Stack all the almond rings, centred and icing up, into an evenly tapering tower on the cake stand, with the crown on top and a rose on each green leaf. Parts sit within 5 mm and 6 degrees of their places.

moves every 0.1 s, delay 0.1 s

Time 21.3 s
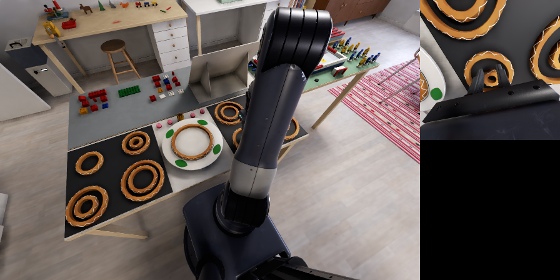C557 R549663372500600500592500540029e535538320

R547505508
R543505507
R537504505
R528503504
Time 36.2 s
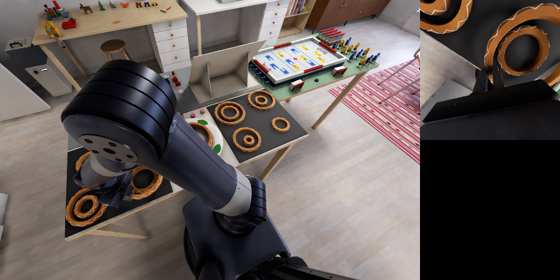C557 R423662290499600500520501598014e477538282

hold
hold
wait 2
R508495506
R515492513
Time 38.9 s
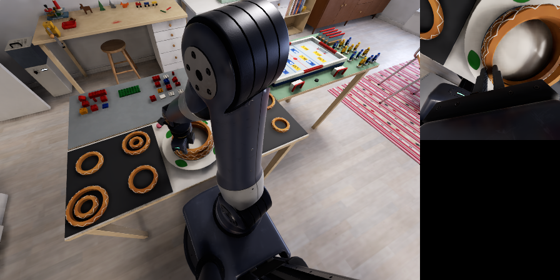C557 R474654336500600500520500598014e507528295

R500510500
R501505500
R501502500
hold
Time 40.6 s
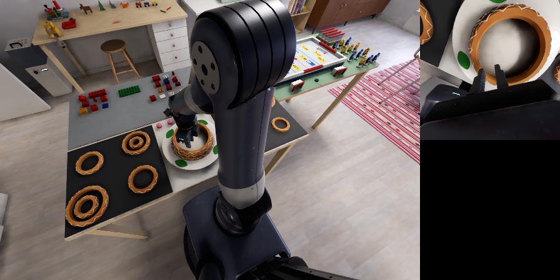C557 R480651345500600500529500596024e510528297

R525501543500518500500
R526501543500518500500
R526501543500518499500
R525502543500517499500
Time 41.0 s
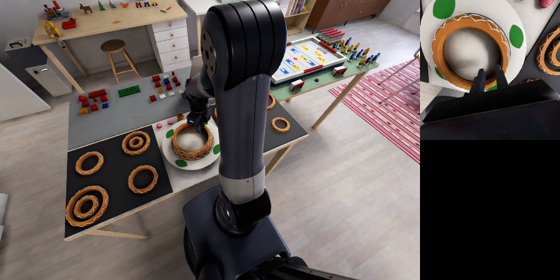C557 R491652364499600499553501585024e511531307

R524504542501517500500
R525507542501518500500
R524514540501518499500
R521522536500518499500
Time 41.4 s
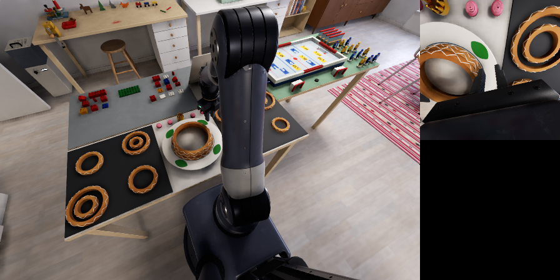C557 R502654383500600500574501567024e514537320

R518524531500517500500
R515522526501517500500
R511517519501514500500
R508511513501510500500
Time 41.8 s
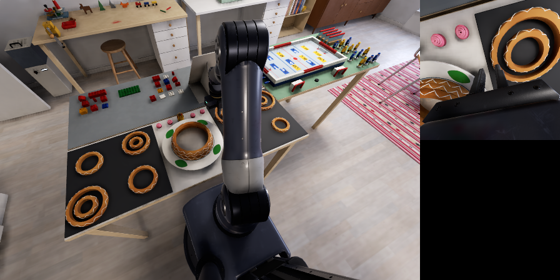C557 R510663396500600500589500546024e517545333

R505505506
hold
R500499499500500500500
hold
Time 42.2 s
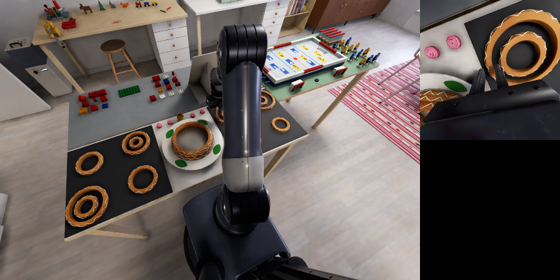C557 R511666398500600500592500540024e518548337

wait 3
R500499499
hold
hold
R500500499
R500502499
R500504499
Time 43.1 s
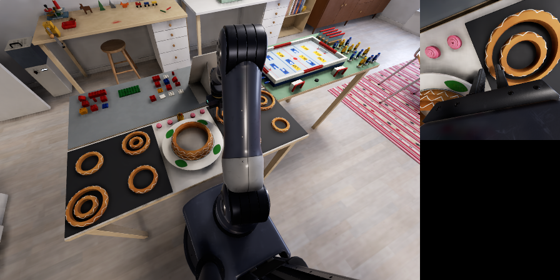C557 R511666398500600500592500540024e518548337

R500505500
R500505500
R500505500
R500505499
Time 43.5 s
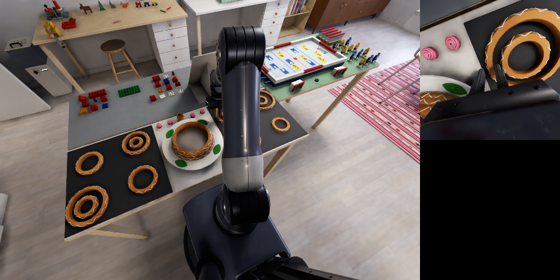C557 R511668398500600500592500540024e517549338

R501505499
R501505499
R500505500
R500505500
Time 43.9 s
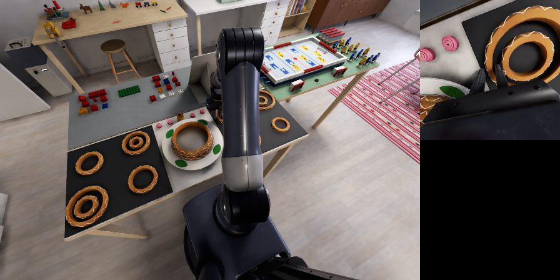C557 R511671398500600500592500540024e517550339

hold
hold
R501499499500500499497
hold
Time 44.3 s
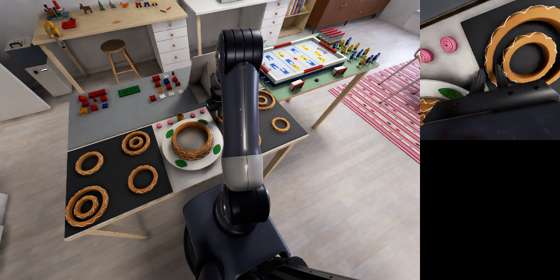C557 R511672398500600500592500540023e517551340

R500500499501500500497
hold
R500499499500500500497
hold
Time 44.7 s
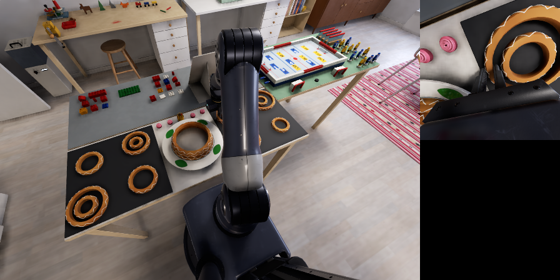C557 R511672398500600501592499540016e517551340

R500499500500500500497
hold
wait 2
R501492499
R501484499
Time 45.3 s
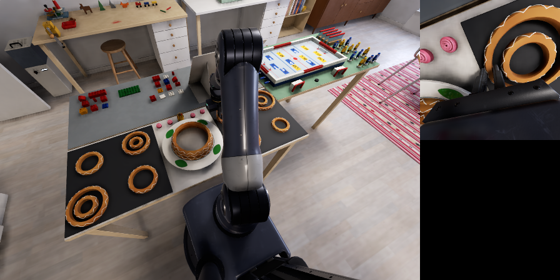C557 R511671398500600500592500540016e517551340

R500478499
R500477499
R500479500
R501483499
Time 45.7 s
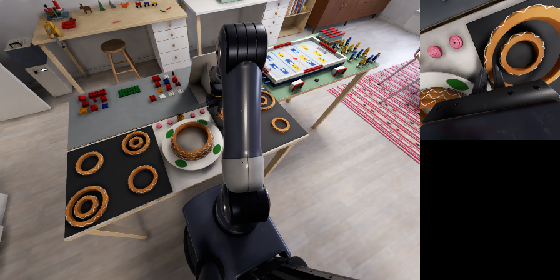C557 R511663398500600500592500540016e517547336

R501490499500500501500
hold
R500499500500500500500
hold
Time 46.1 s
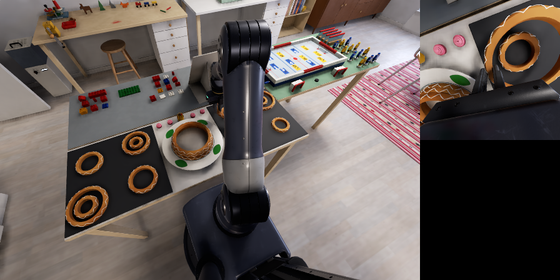C557 R511659398499600500592501540016e518545334

R499499499
R495495493
R488490486
R480484478500500499500
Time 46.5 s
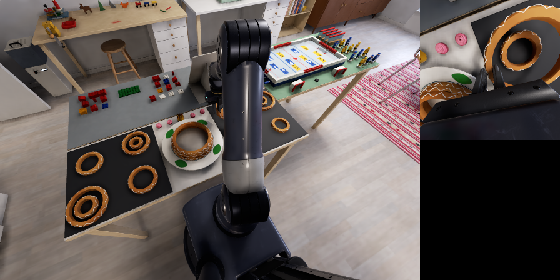C557 R509658396499600500592501540016e517544333

R474481472
R469483466
R467488464
R466493463
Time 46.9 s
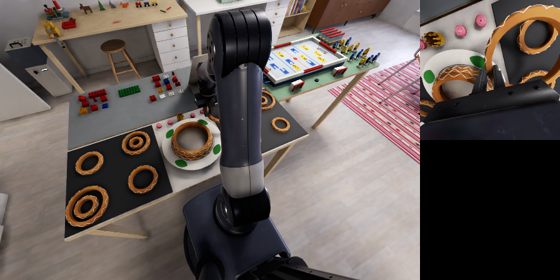C557 R496652384500600500592500540016e513539323

R466497463
R466498462
R465498462
R466498463500500500500
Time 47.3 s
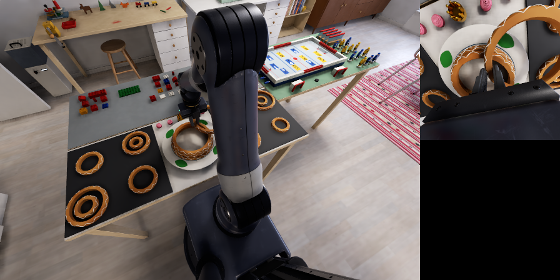C557 R481650367500600500592500540016e508533312

R467499464
R470499467
R474499473
R481499480
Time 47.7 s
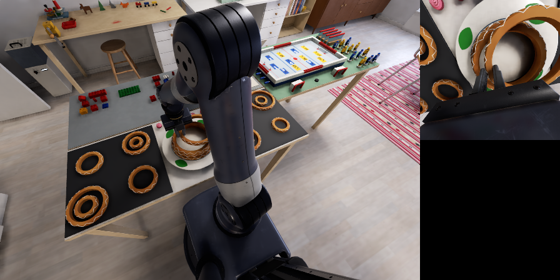C557 R467651352500600500592499540016e503532304

R487499486
R494499493
R499499498
hold
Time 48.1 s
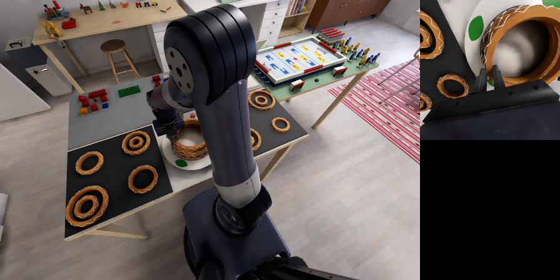C557 R461651347500600500592500540016e501532302

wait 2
R501499500500500499500
hold
R501500500
hold
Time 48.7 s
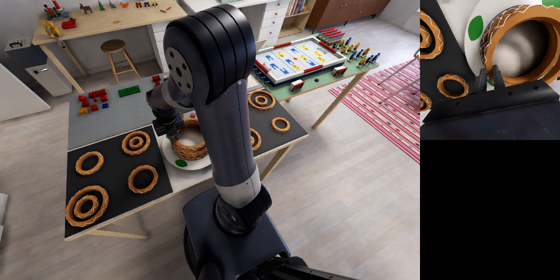C557 R461651347501600500592499540016e501532302

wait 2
R501506500
R501511500
R502510500500500501500
R501505500
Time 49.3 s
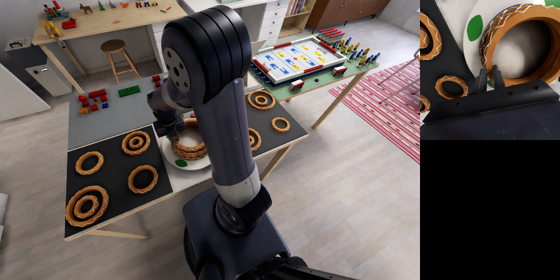C557 R461653347501600500592499540016e499533303

R501502500
hold
hold
hold
R501500500500500500512
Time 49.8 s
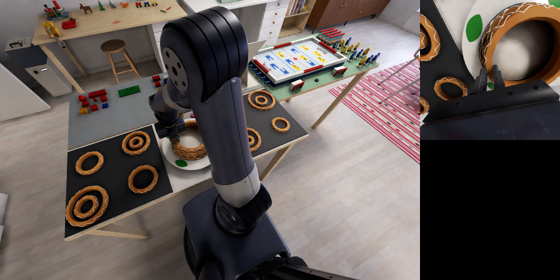C557 R462655348500600500592500540016e499533304

hold
hold
hold
hold
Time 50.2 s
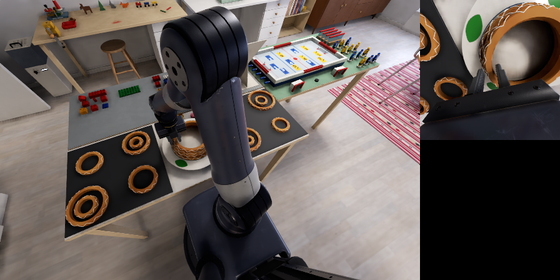C557 R462655348500600500592500540028e499533304

hold
R501489499
R503479501
R517481512
R532490525
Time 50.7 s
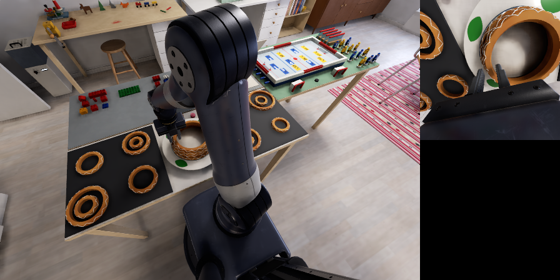C557 R463650348500600500592500540028e501532302

R540496531
R541500532
R542501532
R542501532
